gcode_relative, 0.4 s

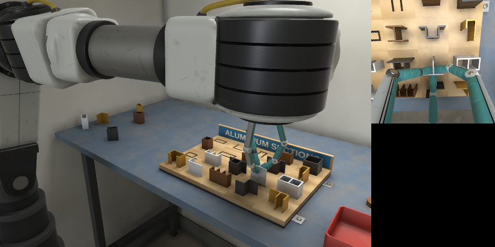R 432 -401 863, 6 1 -100, -50 -87 -3, 2, tips 0 -6 199, 6 4 199, -8 5 199. Base. Camera -139 -729 1217, 66 67 -35, 71 -71 -2

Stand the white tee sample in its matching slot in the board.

G91 G1 X0.0 Y-0.1 Z-8.8 A0.0 B0.0 C0.0 S0.0
